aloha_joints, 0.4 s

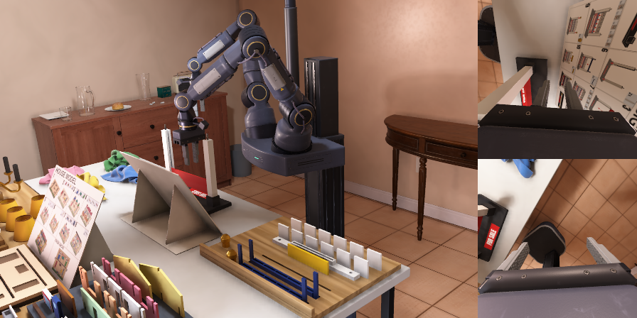R joints 4 -6 -30 119 -24 56 10, 269 -412 297, 0 0 -100, -52 -85 0, 110. L joints -3 35 11 100 148 -54 143, 469 147 234, 1 -1 -100, 94 35 0, 28. Torso joints 586. Base. Camera 865 1778 737, -32 -90 -29, -93 35 -7
[-0.046, 0.611, 0.190, 1.752, 2.576, -0.936, 2.502, 0.26, 0.062, -0.101, -0.518, 2.085, -0.411, 0.984, 0.172, 1.00, 0.586, 0.000, 0.000, 0.000]

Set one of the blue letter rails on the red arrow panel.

[0.174, 0.554, 0.153, 1.796, 2.562, -0.867, 2.267, 0.26, 0.062, -0.101, -0.518, 2.085, -0.412, 0.984, 0.173, 1.00, 0.586, 0.000, 0.000, 0.000]
